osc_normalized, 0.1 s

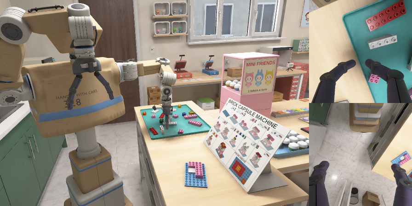R 342 -55 419, 0 0 -100, 0 100 0, 126, tips 0 -74 146, 0 74 147. L 134 462 75, 1 0 -100, -74 68 -1, 19, tips 0 18 146, 0 -17 147. Base. Camera 1003 -282 629, -76 57 -33, 61 79 -4

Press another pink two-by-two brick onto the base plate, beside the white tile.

[0.000, 0.000, 0.000, 0.000, 0.000, 0.000, -1.00, 0.000, 0.000, 0.000, 0.000, 0.000, 0.000, -0.163, 0.064, -0.001, -0.003, 0.003, 0.011, 0.70, 0.000, 0.000, 0.000, 0.000, 0.000, 0.000, 0.000, 0.000, 0.000]
